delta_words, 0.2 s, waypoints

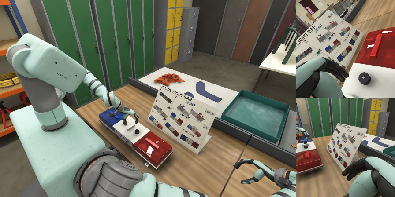R 358 592 320, -71 71 4, 6 0 100, 49, tips 12 8 105, 18 70 106, 3 70 105. L -109 648 667, 4 99 -10, -96 1 -26, 49, tips 13 -8 104, 18 -70 105, 4 -70 105. Base. Camera 806, -1 57 82, 100 1 0

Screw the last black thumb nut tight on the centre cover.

R left 1 open 1t500500500i500500500m500500500 L left 29 up 24 away 18 tipnear 5 ccw 8 tipright 2 open 1t500500500m500500500 B500500500
